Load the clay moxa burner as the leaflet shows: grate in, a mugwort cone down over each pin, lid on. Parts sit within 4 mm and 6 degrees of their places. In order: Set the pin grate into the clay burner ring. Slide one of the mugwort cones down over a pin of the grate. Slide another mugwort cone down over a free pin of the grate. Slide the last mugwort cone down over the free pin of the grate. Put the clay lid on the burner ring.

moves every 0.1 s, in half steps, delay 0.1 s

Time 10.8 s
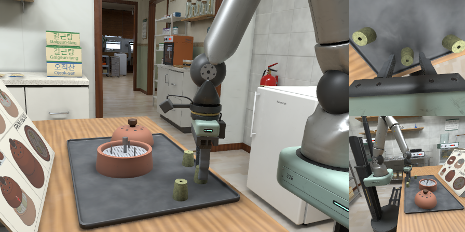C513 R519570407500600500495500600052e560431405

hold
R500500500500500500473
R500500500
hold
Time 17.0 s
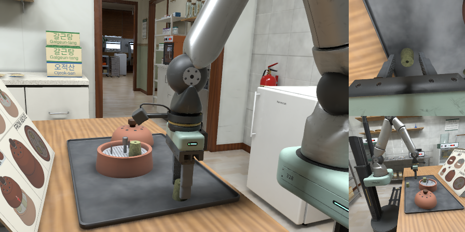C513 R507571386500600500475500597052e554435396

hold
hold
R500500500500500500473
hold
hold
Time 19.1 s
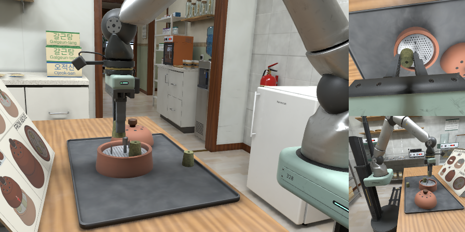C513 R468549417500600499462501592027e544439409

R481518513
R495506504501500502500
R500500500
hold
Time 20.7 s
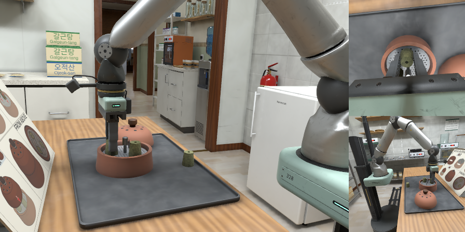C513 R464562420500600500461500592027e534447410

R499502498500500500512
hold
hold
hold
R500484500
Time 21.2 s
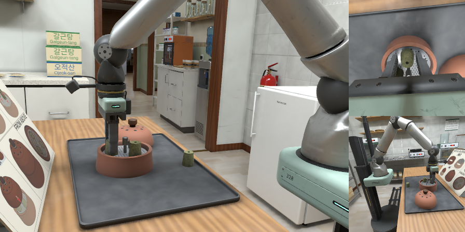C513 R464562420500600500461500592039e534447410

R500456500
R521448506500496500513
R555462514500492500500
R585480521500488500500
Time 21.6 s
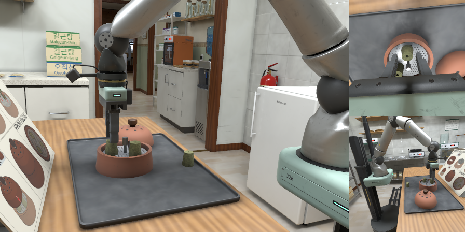C513 R466555420500600500460500592039e539443411

R598494523500486500500
R602502523500486500500
R602508523499486498500
R602512523499488498500
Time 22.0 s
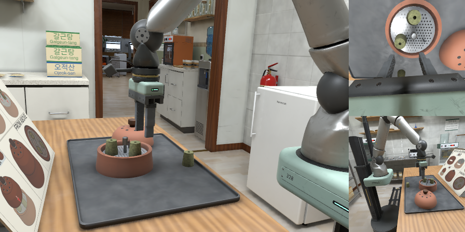C513 R486553425499600500451500587052e553434413

R600518522500488500500
R587522520502488499500
R562528515501490497500
R536524507499494498500
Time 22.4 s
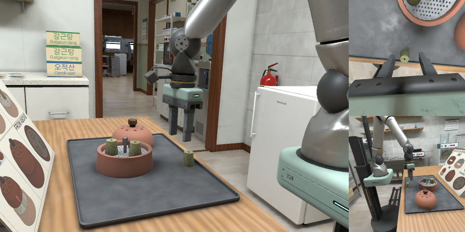C513 R508556430499600500443500582052e565429416

hold
R503502501
hold
hold
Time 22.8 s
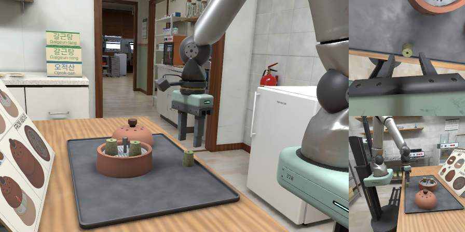C513 R513560431500600500440500580052e565429417

R500518500
R500538500
R500546500
R500542500
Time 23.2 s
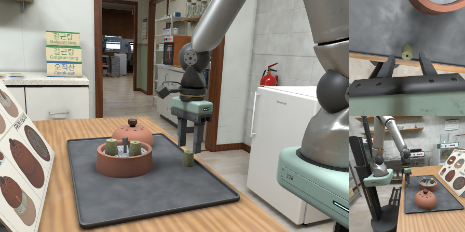C513 R513565431500600500441500580052e561430417

R500530500
R500518500
R500508500
hold
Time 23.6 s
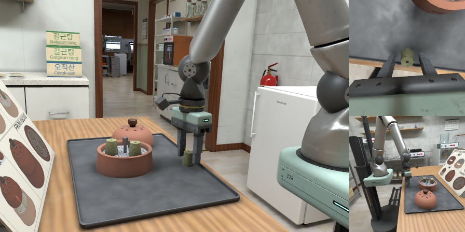C513 R513571431500600500441500580052e555433418

hold
R500500500500500500472
hold
hold
hold
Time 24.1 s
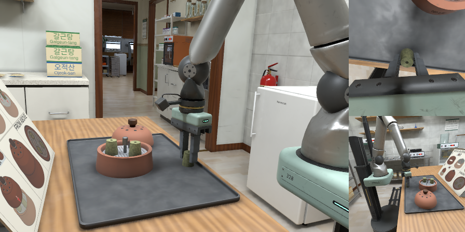C513 R512571431500600500441500580028e555433418

R500498500
R500488500
R498476501
R485466501500498500500
R468460500500494500500
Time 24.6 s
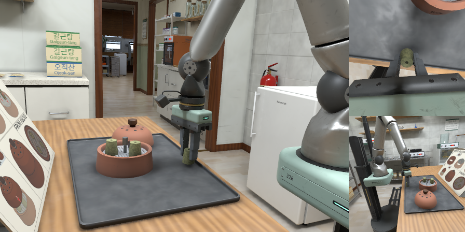C513 R512568431500600500441500580028e557432418

R444458502500492500500
R423458502500492500500
R410464500500492500500
R408468501500492500500
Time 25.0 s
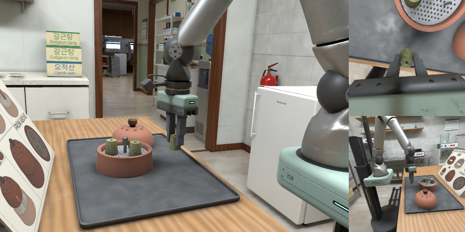C513 R501559431500600500436500577028e558432417

R406472501500492500500
R410476502501492502500
R427486501501492502500
R448494500
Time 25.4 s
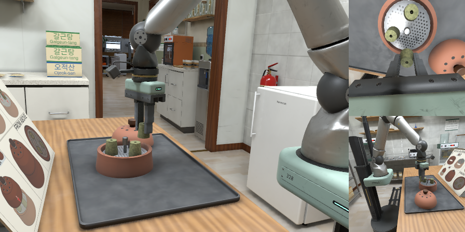C513 R480553431500600500432500573028e549437417

R471498501500498500500
hold
hold
hold
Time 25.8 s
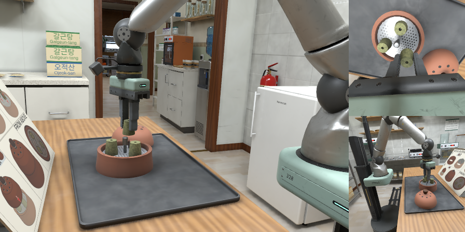C513 R473552431500600500430500571028e544439418

R502512499
R503522501
R501524502
R500522500
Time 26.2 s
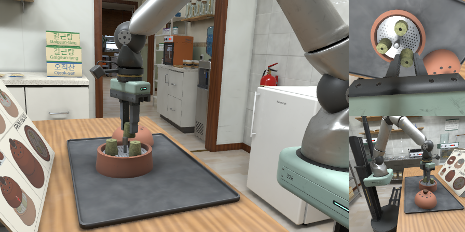C513 R473554432500600500430500571028e543440418

R499524498
R500526500
R500522500
R500516500
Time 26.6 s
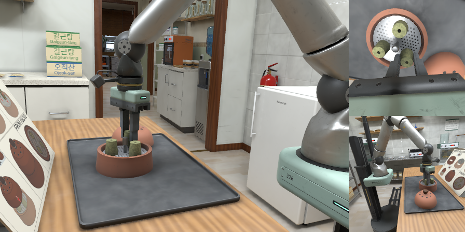C513 R473560432500600500430500571028e540442418

R500510500
hold
hold
R500502500501500502511
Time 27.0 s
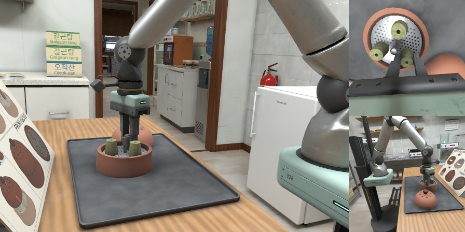C513 R473562432500600500430500571028e539443418

hold
R500500500500500500500
R500500500
R500484500
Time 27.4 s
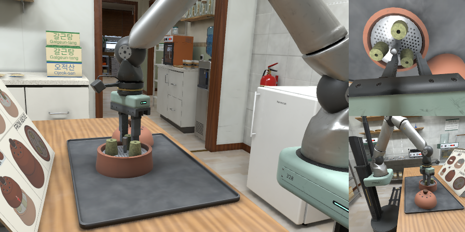C513 R473562432500600500430500571039e539443418

R500456500
R499444517500502500511
R494452546500508500500
R493464574500514500500
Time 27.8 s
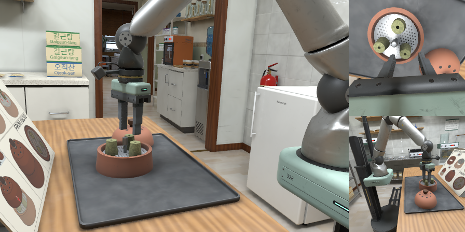C513 R473553434500600500431500572050e543440419

R491474589500516500500
R491482595500514500500
R491488595500514500500
R493496582500514500500
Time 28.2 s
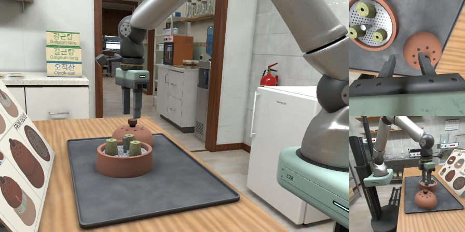C513 R471548454500600500440500580050e543441425

R495504563500510500500
R498506539500506500500
R499504515
hold
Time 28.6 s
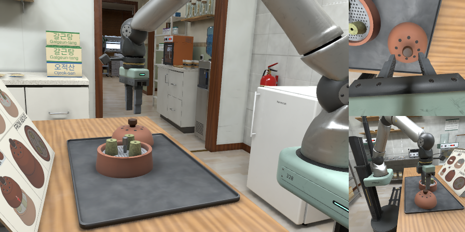C513 R470548466500600499445500584050e540444431

hold
R500500500
R500508500
R500526500
R500536500
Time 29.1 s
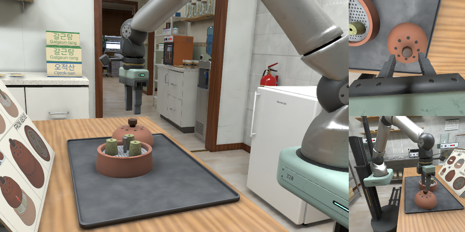C513 R470549466500600500445500584050e540444431

R500538500
R502530499
R500522500
R500512500
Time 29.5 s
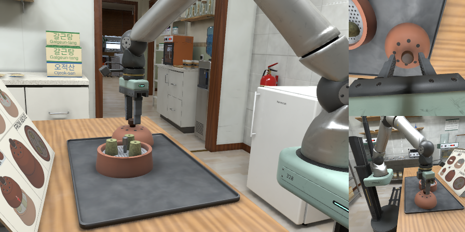C513 R470557466500600500445500584050e537447432

hold
hold
hold
R501500502500500500460
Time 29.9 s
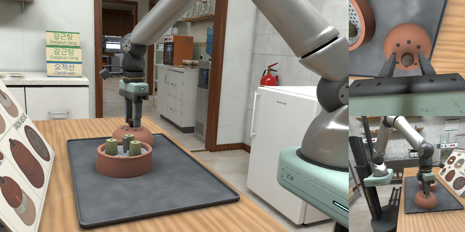C513 R470558466500600500445500584050e536448432

R501500502500500500460
R500500500500500500465
hold
R499494498
R499482498
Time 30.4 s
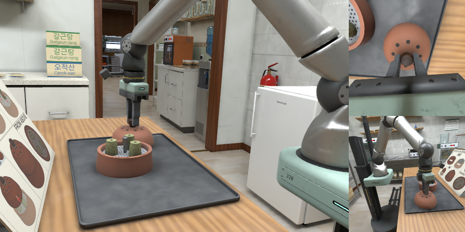C513 R470558466500600500445500584027e536448433

R499466498
R499452498
R499436485
R501422466
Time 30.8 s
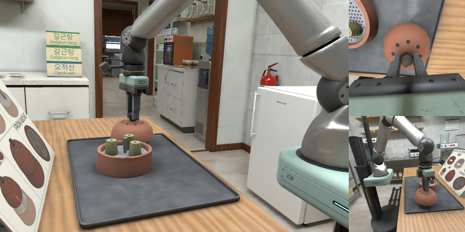C513 R470552466500600500445500584027e539445431

R504426442
R505442425
R503458413
R502474405
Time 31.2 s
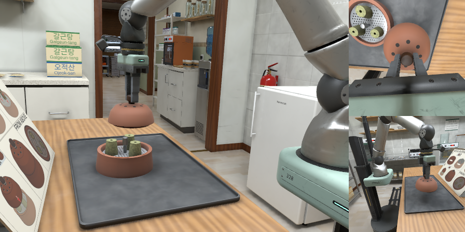C513 R471537454500600500445500584027e547438425

R504490402
R504500404500502500500
R504508417
R504512436
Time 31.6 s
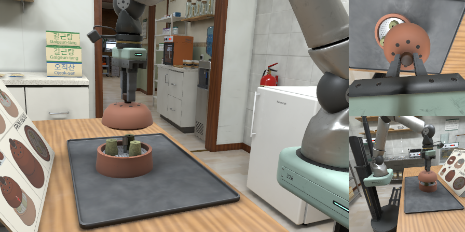C513 R472534433500600500446500584027e551435417

R502510461
hold
R499500498
hold
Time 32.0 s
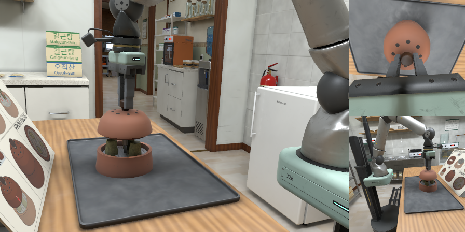C513 R472536423500600500446500584027e552435414

hold
R501508502500498500500
R501520502
R500532500
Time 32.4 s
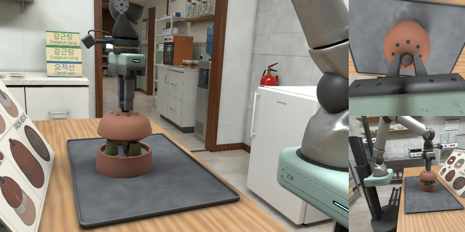C513 R472538423500600500445500584027e551435414

R500536500
R502534499
R502526499
R500518500
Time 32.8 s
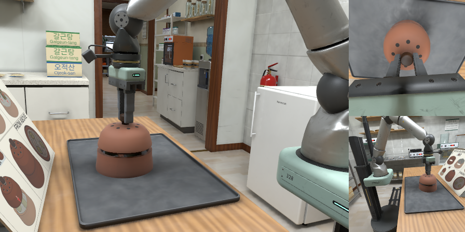C513 R472546423500600500445500584027e548437414

R501512502e491504492
R501506502
hold
R500500500
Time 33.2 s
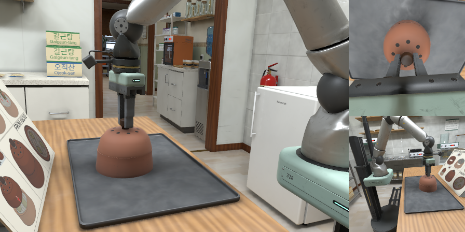C513 R472548423500600500445500584027e546438413

hold
R500502500502500499519
hold
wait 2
R500496500
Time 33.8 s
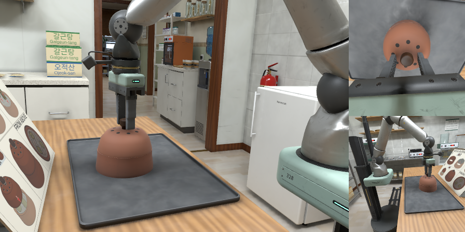C513 R472548423500600500445500584046e546438413

R500474500
R501450502500500500524
R508432506
R516426510
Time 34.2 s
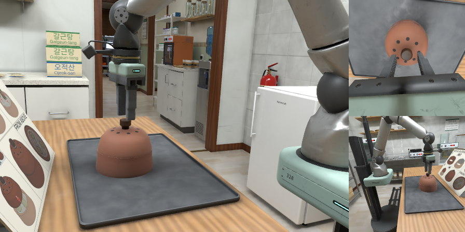C513 R472541424500600501445500584046e548436413

R521432512
R521446512
R513472508
hold
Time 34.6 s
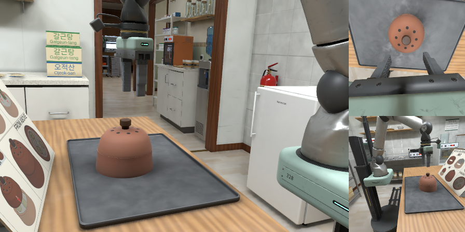C513 R477527426500600500445500584070e558432413

R498500501
hold
hold
hold
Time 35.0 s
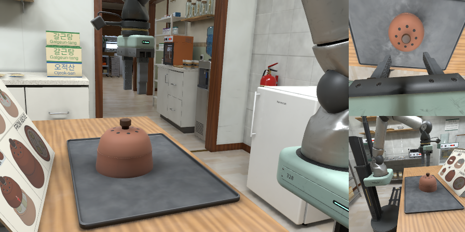C513 R477527426500600500445500584070e558431414

hold
hold
hold
hold
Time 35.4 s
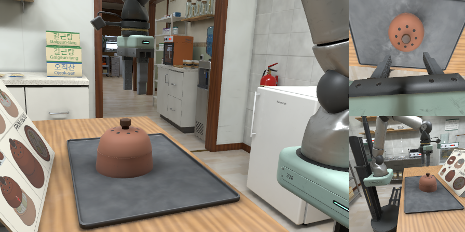C513 R477527426500600500445500584070e558431414

hold
hold
hold
hold
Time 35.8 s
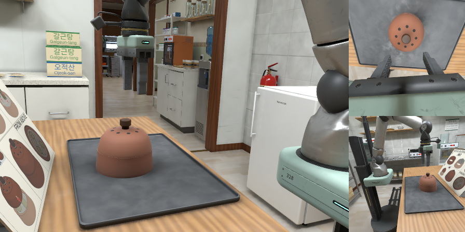C513 R477527426500600500445500584070e558431414

done
